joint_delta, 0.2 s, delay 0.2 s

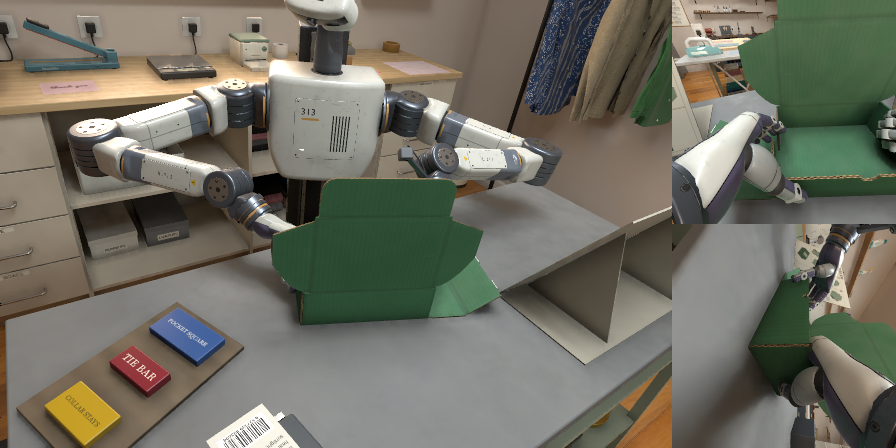R joints 79 53 -83 117 67 -32 -31, 565 -81 27, 68 12 -72, -3 99 14, 9, tips 7 39 123, 21 62 124, 4 64 124, -12 67 121, -28 69 109. L joints 76 60 -75 134 38 -68 110, 517 133 51, 28 -52 -81, -94 -33 -12, 95, tips 15 9 124, 23 -96 126, 2 -104 125, -12 -95 121, -28 -96 107. Torso joints 553. Base. Camera 1174 -130 562, -83 15 -54, 11 99 10

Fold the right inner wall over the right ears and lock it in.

R507506506510490499500501t501498500i500498500m500500500r500498500l500501500 L499499499494506505498498t500498500i498499500m502505501r500500500l500500500 B500500500
